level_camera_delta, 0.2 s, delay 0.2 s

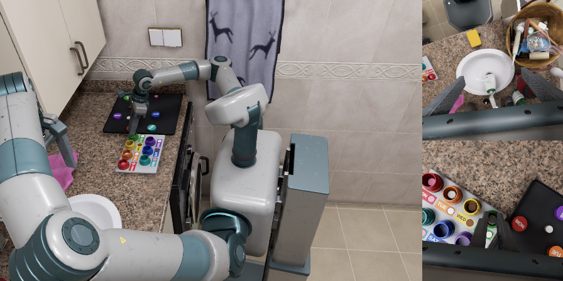R -364 981 1149, -32 94 -12, -35 0 94, 18. L -377 618 533, 0 100 0, -22 0 -98, 128. Base. Camera 1918, -1 67 74, 100 1 0

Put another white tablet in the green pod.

R500503500500500500515 L500500500500500500500 B500500500
